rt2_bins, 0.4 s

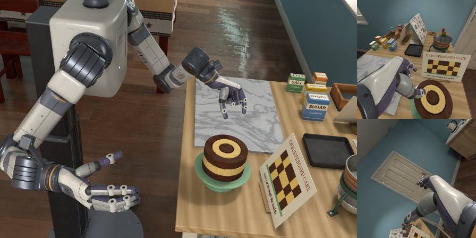R 255 -560 1276, 89 42 17, 43 -90 2, 96, tips 15 -12 123, 21 106 124, 4 106 125, -13 107 122, -28 104 102. L 527 -40 1105, 31 -46 -83, -83 -56 0, 39, tips 15 -10 125, 15 -84 126, 6 -43 74, -10 -40 66, -22 -39 60. Base. Camera 383 -1148 1874, -3 80 -60, 99 10 8

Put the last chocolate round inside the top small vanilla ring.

1 128 128 128 128 128 128 0 128 128 128 128 128 128 128 128 128 128 128 128 128 128 128 128 128 128 128 128 128 151 128 128 128 128 128 128 128 128 128 128 128 128 128 128 128 128 128 128
